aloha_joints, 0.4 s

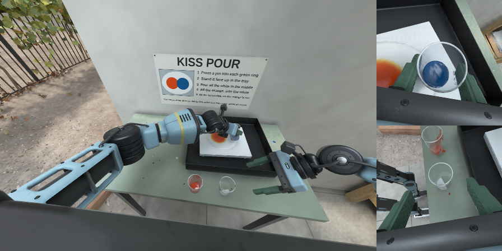R joints 111 74 -117 128 -61 40 121, 336 -195 156, 1 72 -70, 100 0 1, 82. L joints 83 -1 -84 63 -120 35 -144, 589 -180 117, 43 -65 -63, -62 -72 32, 53. Torso joints 492. Base. Head 6 44. Camera 129 8 580, 72 7 -69, 10 -99 0
[1.453, -0.017, -1.473, 1.092, -2.089, 0.614, -2.514, 0.49, 1.934, 1.300, -2.037, 2.231, -1.070, 0.703, 2.112, 0.74, 0.492, 0.000, 0.000, 0.000, 0.104, 0.768]

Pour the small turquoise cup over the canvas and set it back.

[1.448, -0.023, -1.471, 1.088, -2.097, 0.610, -2.498, 0.47, 1.933, 1.300, -2.037, 2.230, -1.069, 0.702, 2.110, 0.74, 0.492, 0.000, 0.000, 0.000, 0.106, 0.769]
